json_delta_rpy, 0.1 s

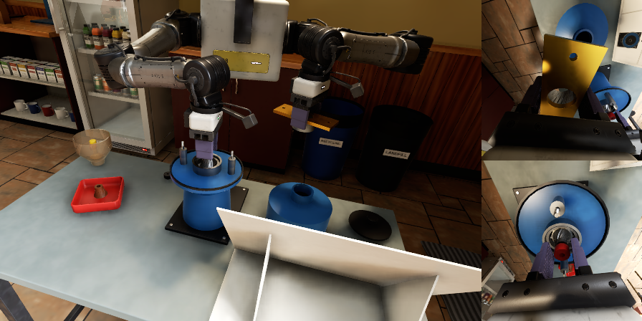R 591 -56 214, 0 0 -100, 99 -12 0, 32. L 510 179 275, 0 0 -100, 82 -58 0, 58. Camera 1156 25 552, -84 0 -54, -4 100 6

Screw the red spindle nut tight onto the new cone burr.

{"right": {"position": {"x": 0.7, "y": 0.6, "z": 0.8}, "rotation": {"roll": 0.0, "pitch": 0.0, "yaw": 7.6}, "grip": 0.40}, "left": {"grip": 0.50}}
